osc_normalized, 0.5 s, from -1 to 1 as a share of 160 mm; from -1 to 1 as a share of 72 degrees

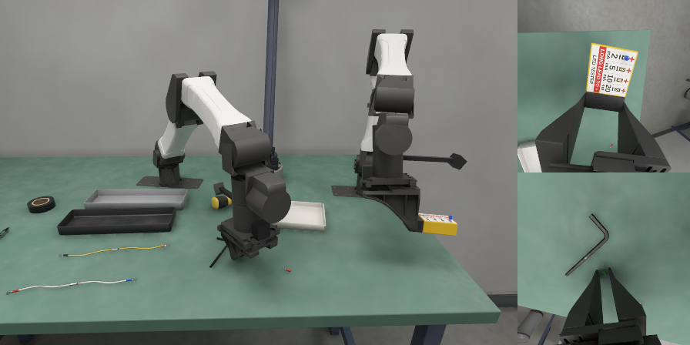R 398 -31 12, 3 2 -100, -70 72 -1, 17. L 356 320 94, 26 9 -96, 96 -14 24, 55. Camera 951 73 450, -91 -10 -41, -11 99 0

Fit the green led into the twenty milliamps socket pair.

[0.018, 0.013, 0.009, 0.005, -0.006, 0.002, 0.54, 0.000, 0.000, 0.000, 0.000, 0.000, 0.000, -0.19]
